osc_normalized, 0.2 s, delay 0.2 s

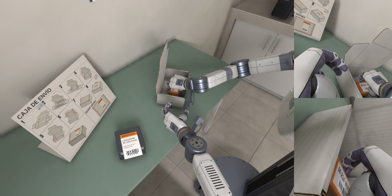R 615 -53 46, 29 -55 -78, 94 32 12, 50, tips 14 9 124, 24 74 125, 6 75 125, -10 43 56, -22 42 51. L 497 179 170, 19 -93 -31, -98 -20 0, 50, tips 15 -14 124, 24 -79 125, 7 -79 126, -10 -40 66, -21 -39 60. Base. Camera 353 644 764, 36 -56 -75, -84 -54 0

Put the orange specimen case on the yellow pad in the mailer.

[0.000, 0.000, 0.000, 0.000, 0.000, 0.000, -0.48, 0.005, -0.042, 0.000, 0.000, 0.078, 0.000, 0.000, 0.073, 0.000, 0.001, -0.010, 0.013, -0.002, -0.006, 0.007, 0.000, 0.000, 0.000, 0.000, 0.000, 0.000, -0.05, 0.000, 0.000, 0.000, 0.000, 0.000, 0.000, 0.000, 0.000, 0.000, 0.000, 0.000, 0.000, 0.000, 0.000, 0.000, 0.000, 0.000, 0.000]
